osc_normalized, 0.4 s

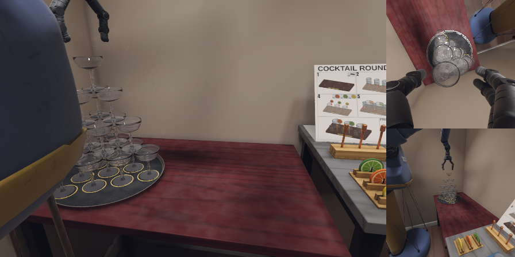R 645 156 492, 1 0 -100, -92 39 -1, 109, tips 0 -67 177, 15 65 178, -15 65 178. Camera -13 -315 446, 92 20 -34, 21 -98 -3

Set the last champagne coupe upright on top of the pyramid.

[-0.410, -0.372, 0.051, 0.000, 0.000, 0.000, -0.44, 0.000, 0.000, 0.000, 0.000, 0.000, 0.000, 0.000, 0.000, 0.000]
